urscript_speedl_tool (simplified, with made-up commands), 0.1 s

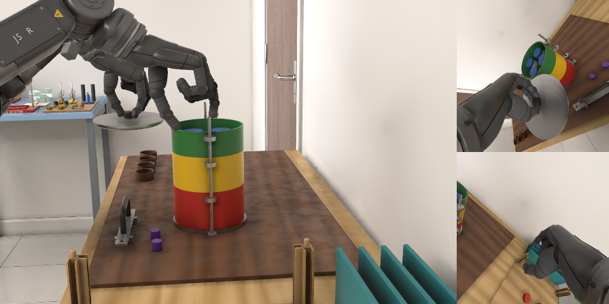R -55 155 868, 25 97 7, 93 -26 26, 28, tips 15 17 124, 15 77 126, 7 44 74, -10 40 66, -22 39 59. L -213 203 1216, -2 95 31, -100 0 -8, 14, tips 16 -31 124, 25 -60 125, 7 -60 125, -10 -42 56, -22 -42 51. Base. Camera 456, 0 24 97, 100 2 0

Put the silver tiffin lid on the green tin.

right: speedl(in_tool([0.000, 0.000, 0.000, 0.00, 0.00, 0.00]), a=5)
right: rq_move(179)
right: set_thumb([0.000, 0.000, 0.000])
right: set_index([0.000, 0.000, 0.000])
right: set_middle([0.000, 0.000, 0.000])
right: set_ring([0.000, 0.000, 0.000])
right: set_little([0.000, 0.000, 0.000])
left: speedl(in_tool([0.056, -0.212, -0.055, 0.04, 0.01, 0.43]), a=5)
left: rq_move(254)
left: set_thumb([0.011, 0.006, -0.009])
left: set_index([0.000, 0.000, 0.000])
left: set_middle([0.000, 0.000, 0.000])
left: set_ring([0.000, 0.000, 0.000])
left: set_little([0.000, 0.000, 0.000])
set_base([0.000, 0.000, 0.00])
